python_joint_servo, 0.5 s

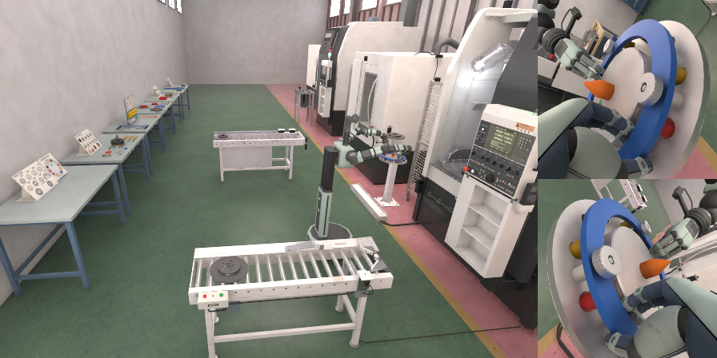R joints 115 13 43 44 5 -69 -97, 650 -88 1168, 16 9 -98, -8 99 8, 19, tips 13 26 104, 21 56 106, 5 58 105, -8 36 47. L joints 121 27 52 62 29 -54 -109, 629 145 1168, 17 -6 -98, -10 99 -7, 20, tips 13 -22 104, 19 -53 105, 7 -55 105, -8 -36 47. Torso joints 824. Base. Camera -1155 -2935 2307, 13 90 -41, 99 -14 1
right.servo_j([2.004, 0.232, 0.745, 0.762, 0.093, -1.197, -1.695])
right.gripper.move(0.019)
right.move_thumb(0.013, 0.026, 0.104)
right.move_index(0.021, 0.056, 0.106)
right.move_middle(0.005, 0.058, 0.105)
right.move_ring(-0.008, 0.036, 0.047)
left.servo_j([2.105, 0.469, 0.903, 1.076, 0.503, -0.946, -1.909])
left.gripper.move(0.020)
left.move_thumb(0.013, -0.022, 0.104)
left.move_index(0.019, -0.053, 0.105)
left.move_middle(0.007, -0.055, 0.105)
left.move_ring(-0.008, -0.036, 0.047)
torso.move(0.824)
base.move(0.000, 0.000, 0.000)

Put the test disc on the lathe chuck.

right.servo_j([2.023, 0.238, 0.743, 0.786, 0.098, -1.192, -1.691])
right.gripper.move(0.003)
right.move_thumb(0.015, 0.055, 0.090)
right.move_index(0.019, 0.043, 0.102)
right.move_middle(0.005, 0.046, 0.100)
left.servo_j([2.120, 0.474, 0.904, 1.092, 0.510, -0.942, -1.905])
left.gripper.move(0.004)
left.move_thumb(0.015, -0.047, 0.095)
left.move_index(0.018, -0.044, 0.102)
left.move_middle(0.005, -0.043, 0.101)
left.move_ring(-0.008, -0.035, 0.048)
torso.move(0.825)
base.move(0.022, 0.002, -0.002)
